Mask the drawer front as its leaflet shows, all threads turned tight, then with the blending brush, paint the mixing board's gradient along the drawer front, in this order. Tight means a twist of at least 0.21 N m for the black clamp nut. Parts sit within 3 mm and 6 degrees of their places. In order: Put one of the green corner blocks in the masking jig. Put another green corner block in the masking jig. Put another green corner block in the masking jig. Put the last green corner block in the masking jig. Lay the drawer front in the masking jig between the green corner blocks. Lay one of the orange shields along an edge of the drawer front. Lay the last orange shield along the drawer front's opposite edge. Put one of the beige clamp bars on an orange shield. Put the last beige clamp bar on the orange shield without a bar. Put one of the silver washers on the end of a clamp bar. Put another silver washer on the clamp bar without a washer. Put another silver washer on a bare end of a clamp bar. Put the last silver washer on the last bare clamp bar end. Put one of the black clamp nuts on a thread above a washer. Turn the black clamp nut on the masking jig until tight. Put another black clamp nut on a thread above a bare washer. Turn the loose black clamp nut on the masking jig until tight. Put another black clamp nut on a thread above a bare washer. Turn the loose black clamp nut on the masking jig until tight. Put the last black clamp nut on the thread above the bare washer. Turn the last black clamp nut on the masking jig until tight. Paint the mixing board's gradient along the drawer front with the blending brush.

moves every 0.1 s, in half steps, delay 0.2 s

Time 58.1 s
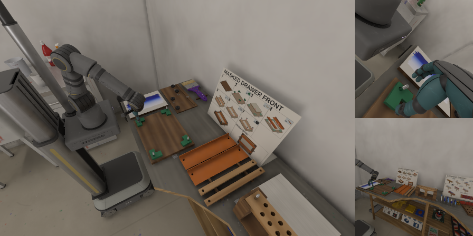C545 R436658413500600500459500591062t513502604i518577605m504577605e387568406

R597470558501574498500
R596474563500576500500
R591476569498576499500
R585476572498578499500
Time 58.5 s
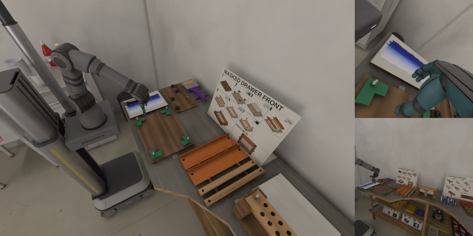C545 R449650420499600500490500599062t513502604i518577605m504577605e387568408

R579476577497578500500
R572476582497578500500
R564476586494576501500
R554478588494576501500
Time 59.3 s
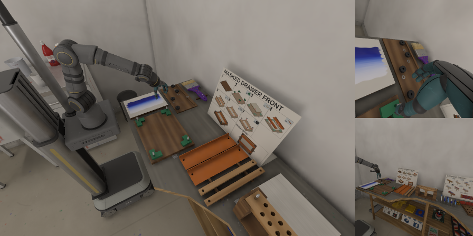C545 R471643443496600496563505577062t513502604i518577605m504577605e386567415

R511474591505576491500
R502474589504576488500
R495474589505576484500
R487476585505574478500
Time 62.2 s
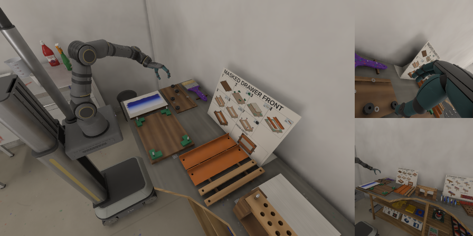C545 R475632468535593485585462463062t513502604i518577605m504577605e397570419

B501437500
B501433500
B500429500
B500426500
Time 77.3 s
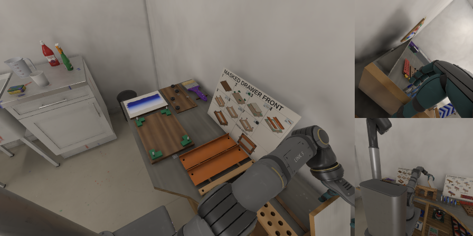C545 R604628279514594469539466415060t513490603i518560605m503564605e519590271

Ri500495500m500495500
Ri500495500m500495500
Ri500495500m500495500
Ri500495500m500495500
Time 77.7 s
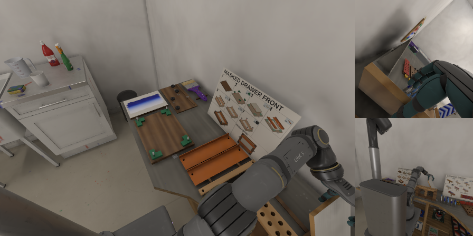C545 R604628279514594469539466415054t513490603i518554605m503558605e519590271

Ri500495500m500495500
Ri500494500m500495500
Ri500494500m500495500
Ri500494500m500495500
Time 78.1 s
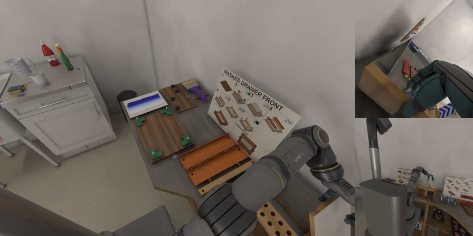C545 R604628279514594469539466415048t513490603i518548606m503552605e519590271

Rm500495500
Rm500495500
Rt500504501
Rt500511503i499496499m500499499
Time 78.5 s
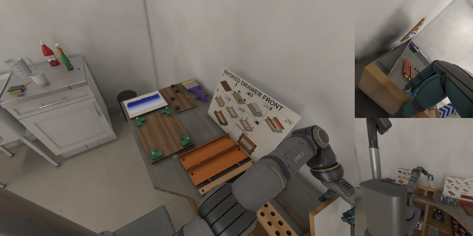C545 R604628279514594469539466415042t513490603i518542606m503546605e519590271

Rt500519503i499491496m500498497
Rt501527502i498486493m500495496
Rt501524501i499488494
Rt501518499i499493496m501495499
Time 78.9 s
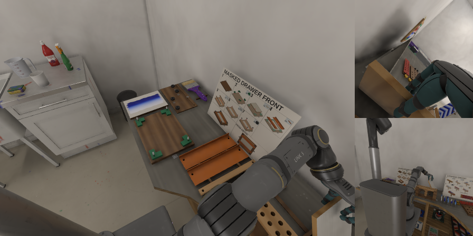C545 R604628279514594469539466415025t513502606i517535603m503543604e519590271

Rt500512498i499491494
Rt500512498i498487492m500496500
R501500498t501522493m500492499
hold
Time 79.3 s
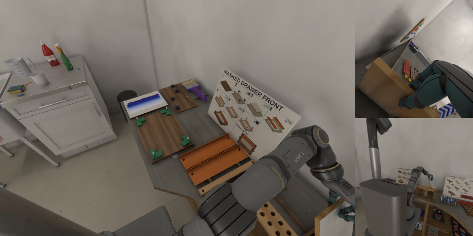C545 R604628279514594468539465415009t513514606i517534602m504537602e519590271

Rt501522493i498487492
Rm500495497
R500498497
hold
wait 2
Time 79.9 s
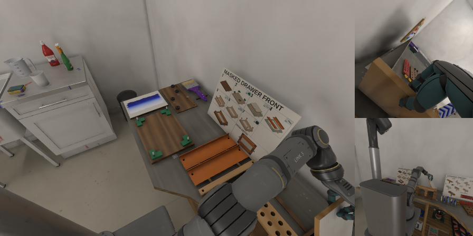C545 R604628279514594468539465415007t513514604i517532602m504533603e519590271

R501498498
hold
hold
R500498497
hold
hold
Rm500495497
hold
R501498498500498500500
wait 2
R500498497
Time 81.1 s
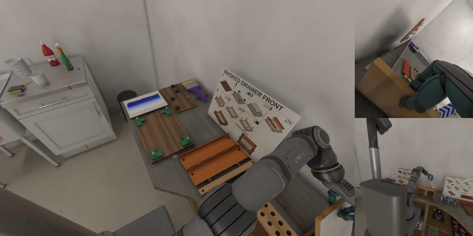C545 R604628278514594468540465415007t513514604i517532602m504533603e519590271

Rt501523495m501494496
hold
hold
hold
hold
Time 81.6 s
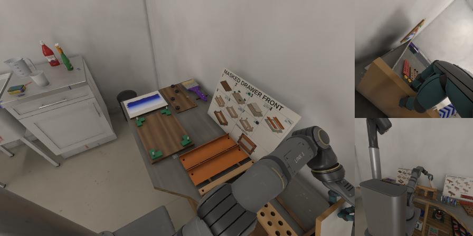C545 R604628278515594468540465415007t513514604i517532602m504533602e519590271

R501498498
hold
R501498496
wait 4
Rm501493495
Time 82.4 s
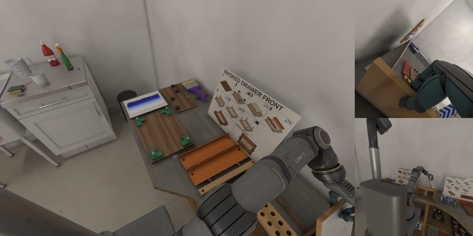C545 R604627278515594468540465415007t513513604i517532601m504533602e519589271

hold
hold
R500498497
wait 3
R500484500
R500466500503498500500
R499448504503496500500
R498434506504492501500
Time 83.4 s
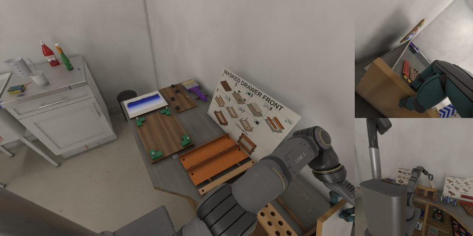C545 R604627277514594468540465415007t513513604i517532601m504533602e519589271

R496426507504486501500t501523495i498487492m501492494
R495418509502476501500
R496418512502466501500e470458473
R494416513502458501500
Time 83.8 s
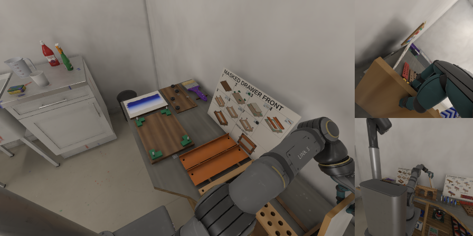C545 R604617279515595471544467416007t513514604i517533602m504533602e517588270

R493418515502452501500
R492414516502448501500
R489410517500448500500
R489404517500448500500
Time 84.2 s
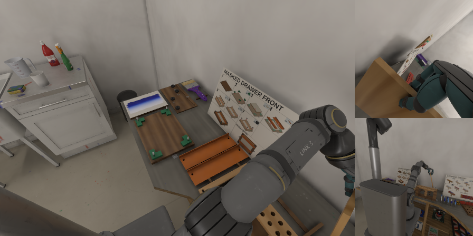C545 R603606281520595476561468427007t513513604i517532602m504533602e513581266

R486398517500450500500
R483394515500452500500
R476392514501456498500
R467392509501462498500m501491493
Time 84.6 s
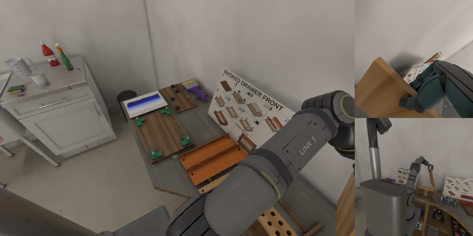C545 R602592284525595482578469446007t513514604i517532602m504533602e506575261

R446404503501468498500
R427418495500474500500
R412442485500482500500
R407464481
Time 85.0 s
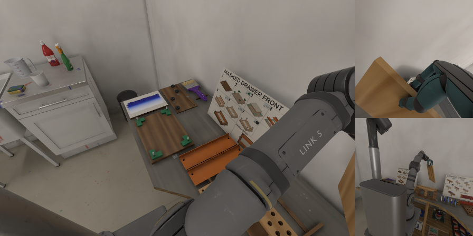C545 R596576285529595488587469462007t513513604i517532602m504533602e500571258

R418482480
R436492484
R460496488
hold
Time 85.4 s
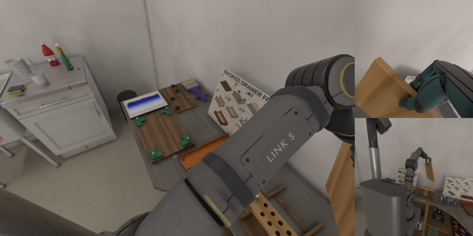C545 R583571283530595490589468468007t513513604i517532602m504533602e487566253

hold
hold
hold
Ri498486491m501491492 B499501500
B492506500
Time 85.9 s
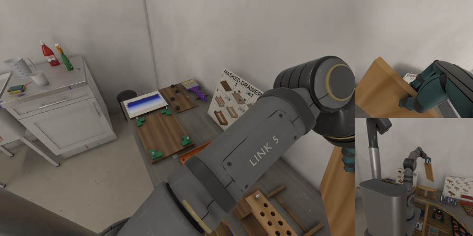C545 R580571282530595489589469468007t513513604i517532602m504533602e482565251

B481515501
B469524501
B464529502
B465528502
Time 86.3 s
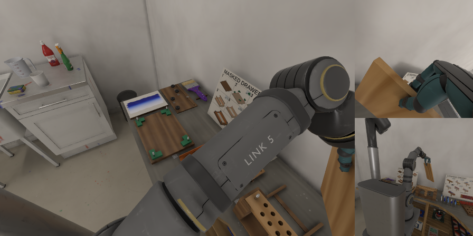C545 R577571282529595490590469468006t513513604i517532601m504532601e478565252

B474521501
hold
R508502496 B497505500
B499509500
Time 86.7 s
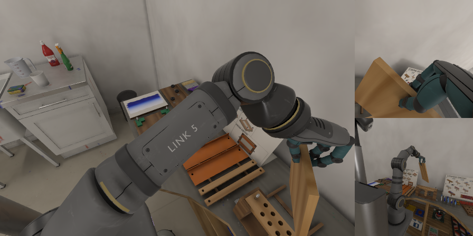C545 R558570287530595490589468468006t513513604i517532601m504532601e462565256

B497517500
B496525500
B495532500
B494539500
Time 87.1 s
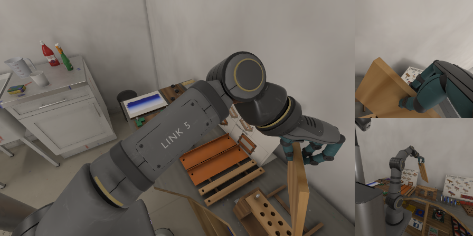C545 R556571289529595490590469468006t513513605i517532601m504532601e459565258

B493545501
B492551501
B491556500
B491561500
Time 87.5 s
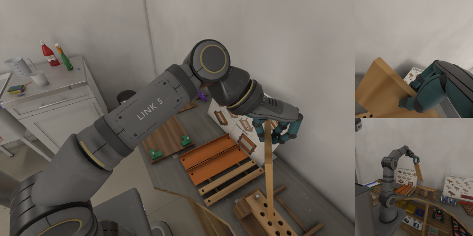C545 R547571302529595490590469468006t513513605i517532601m504532601e450565271

B490565500
B489569500
B488572500
B488575501
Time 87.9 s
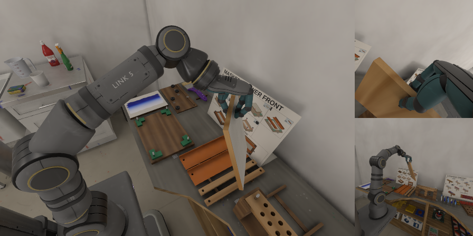C545 R533571322529595490590469468006t513513605i517532601m504532601e435565291

B488576501
B488577500
B488576500
B488576500
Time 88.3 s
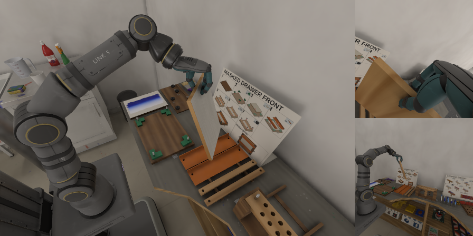C545 R515571348529595490590469468006t513513605i517532601m504532601e418565316

B489574500
Ri498486490 B489572500
B489569501
B489566501
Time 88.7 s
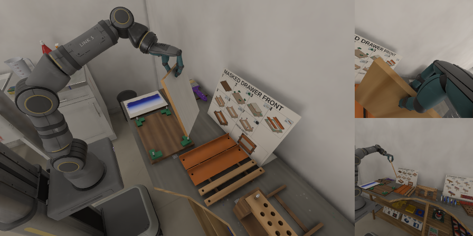C545 R496571373530595490590469468006t513513605i517532601m504532601e400565341

B490561500
B491556500
B492551500
B493545500
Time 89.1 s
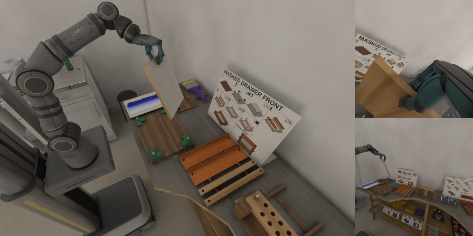C545 R480571396530595490590469469006t513513605i517532601m504532601e384565364

B494538500
B495532500
B497525500
B498517500
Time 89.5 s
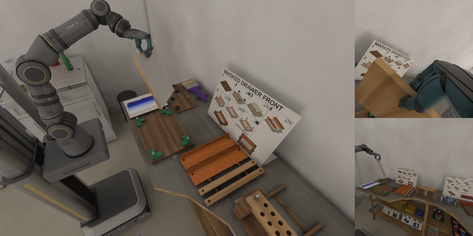C545 R469571411530595490590469469006t513513605i517531601m504532601e372565379

B499509500
hold
hold
hold
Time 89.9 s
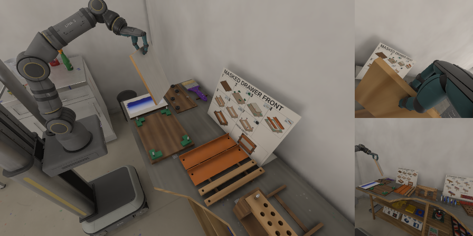C545 R465571418530595490590469469006t513513605i517531601m504532601e368565386

hold
R503506490500506500500
R508516478498514499500
R516528461498526499500
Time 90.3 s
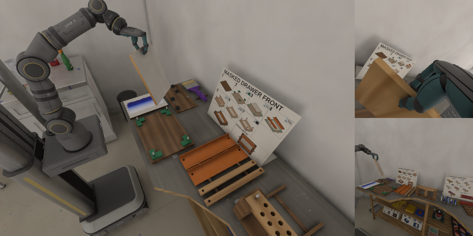C545 R465571417529595490590469469006t513513605i517531601m504532601e368565386

R520540450496534499500
R525548441496542499500
R527554432493548499500
R528558428493552499500
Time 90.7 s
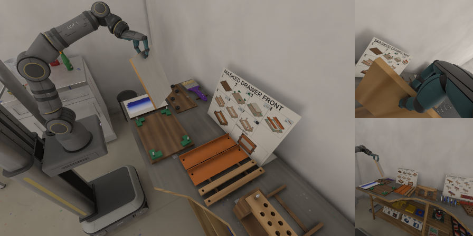C545 R466574413529595486586468460006t513513605i517531601m504532601e369565386

R529560426493552499500
R529562426494552501500
R529562426494552501500
R528564428494550501500
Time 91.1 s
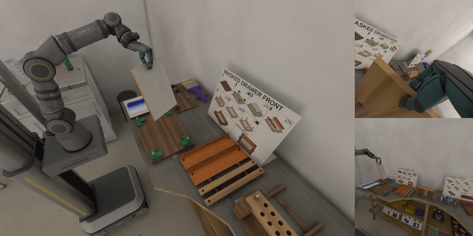C545 R470583402524594477573467441006t513513605i517531601m504532601e374566387

R527570432494548501500
R523576444496540499500
R518578456496530499500
R511578470497520500500
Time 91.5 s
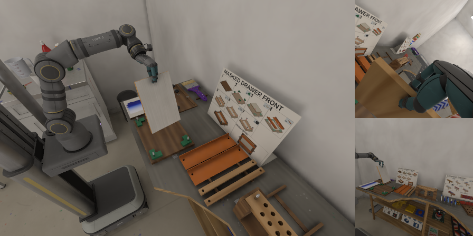C545 R475593391516594469556465424006t513513605i517531601m504532601e381568388

R505574484
R502564491
R501552496
R500534497
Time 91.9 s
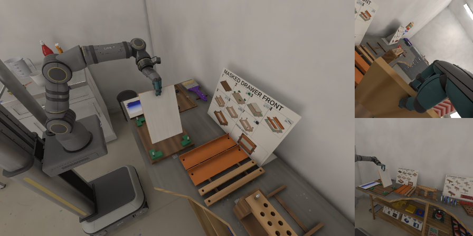C545 R477604386512593465545464418006t513513605i517531601m504532601e386570389

hold
hold
hold
hold
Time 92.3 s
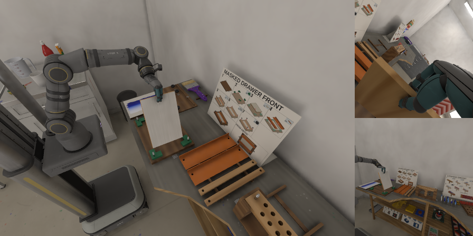C545 R477611385512593465544464418006t513513605i517531601m504532601e386571389

hold
R502506501
R503512505500500503500
R505520507
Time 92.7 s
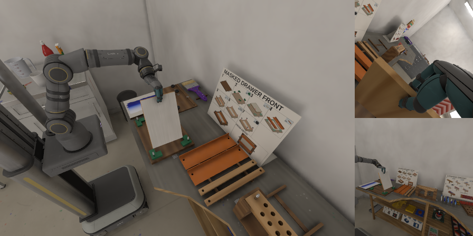C545 R477612385512593465544464418006t513513605i517531601m504532601e386571389

R505522507
R503522503
R502520501
R502518501
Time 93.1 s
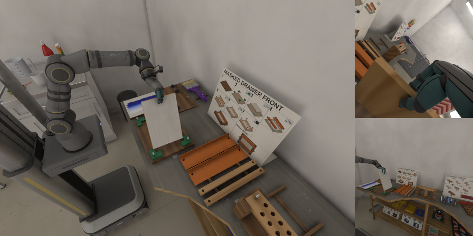C545 R477615386511593466545465418006t513513605i517531601m504532601e387571389

R502518501
hold
hold
hold
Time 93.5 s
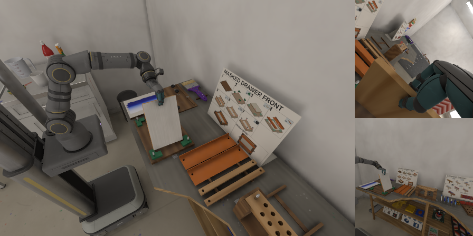C545 R478618386510593466545465418006t513513605i517531601m504532601e388572390

hold
hold
R500502500t501524495i497485490m501492495
R503504500500498500500
R506504502
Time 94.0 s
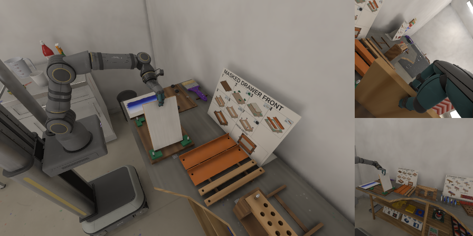C545 R478618386511593466545465418006t513513605i517531601m504532601e388572390

R507502504
R509500505
R507500504i498487491m501493494
R503500500
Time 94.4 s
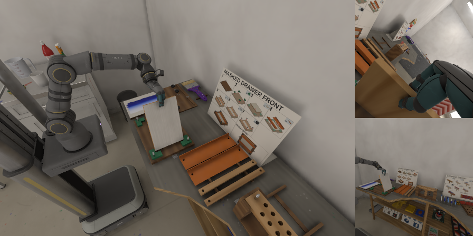C545 R478619387511593466545465418006t513512605i517531601m504532602e389572390

R497502497501500498500
R491504495502500494500
R487506494504500493500i497486490
R485506493504500493500
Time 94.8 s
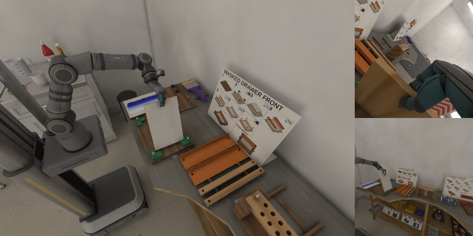C545 R479619387511593466545465418007t513512605i517531601m504532601e389572390

R485506493504500493500
R488506493
R491506495502500494500
R494504495
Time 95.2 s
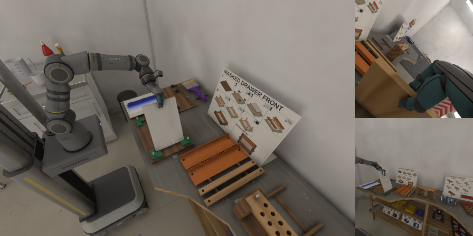C545 R477621386514594468544465417006t513512605i517531601m504532601e386571389

hold
hold
hold
hold
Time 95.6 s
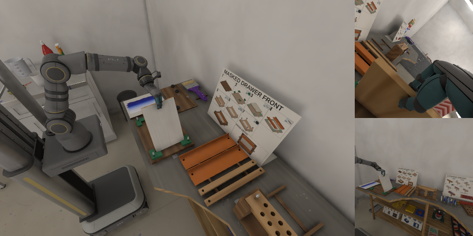C545 R476621386517593469543464417006t513512605i517531601m504532601e385570388

Rt500519496i498490493m501493494
Rt500512499i501505502m501493489
Rt500499502i502528508m501494477
Rt500485500i499550505m501498465
Rt500479498i496549501m501503468
Ri496529497m500506481
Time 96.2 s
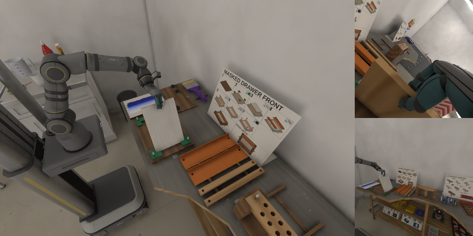C545 R476621386517593469543464417011t513511605i518538604m505531596e384570388

Rt500490498i496517495m500506496
Rt500495499m500503499
Rt500497499m500502498
hold
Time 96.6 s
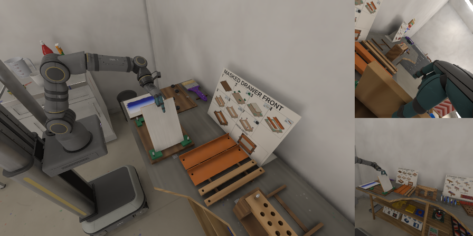C545 R475621386517593468543464417055t513491603i514582606m505534564e384570388

R499502504t500505502i500496499m500501499
R494508513t500506502
R491512521i500495499
R487516525i500495494
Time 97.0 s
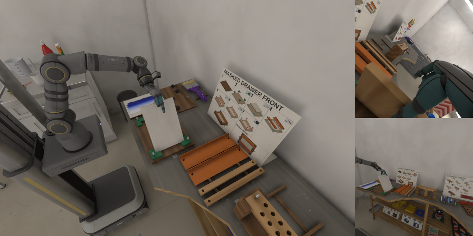C545 R475621386517593468543464417060t513488603i513585605m505536562e384570388

R486520530499502502500i500495494
R483524533i500496494
R480530540i500496494
R478538546498502499500i500496494
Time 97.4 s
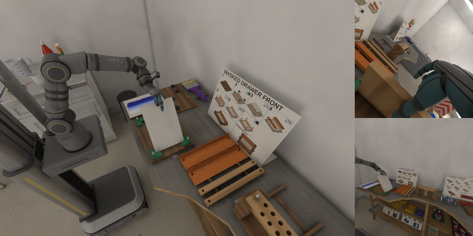C545 R474623389517593468543464417051t513493604i513576601m505536563e385570389

R475544552i500496494
R473552555498502499500i500496496
R472558557497502500500i500495498
R469566557i500495499
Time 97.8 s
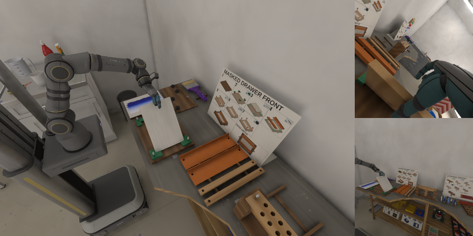C545 R470628396517593467542463417048t513493604i513571593m505536563e386571392

R471572551i500495500
R473578545498500499500i501495500e528522523
R477582538i501495500
R481584533i501495500
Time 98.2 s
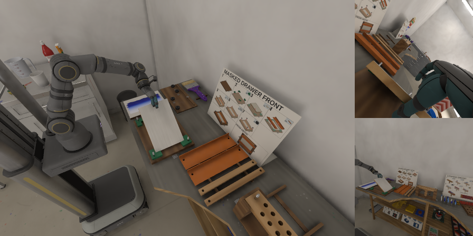C545 R466638404516593466541462417046t513493604i513565591m505536563e388573396

R484584526i500495500
R486584520i500495500
R489578514i500495500
R492572509i500495500
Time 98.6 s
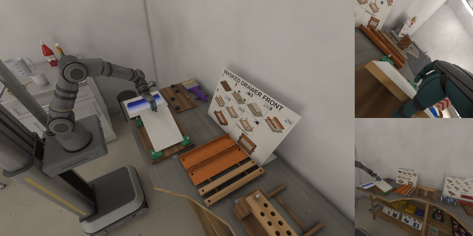C545 R462650410517592465541461417043t513492604i514559591m505536563e393577399

R493562505i500495500
R496550502i500495500
R497540500i500495500
R501528498i501495500
